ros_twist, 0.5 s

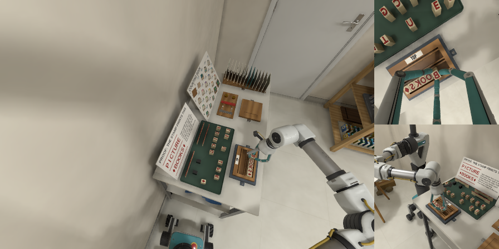R 603 -292 67, 8 9 -99, 36 -93 -5, 23, tips 0 -19 200, 12 7 198, -17 11 200. Camera 185 5 937, 53 12 -84, 20 -98 -1

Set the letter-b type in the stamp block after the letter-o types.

twist: {linear: {x: -0.003, y: 0.001, z: -0.016}, angular: {x: -0.10, y: 0.02, z: 0.00}}
gripper: {position: 0.008}
thumb: {thumb_x: 0.000, thumb_y: 0.000, thumb_z: 0.000}
index: {index_x: 0.000, index_y: 0.000, index_z: 0.000}
middle: {middle_x: 0.000, middle_y: 0.000, middle_z: 0.000}
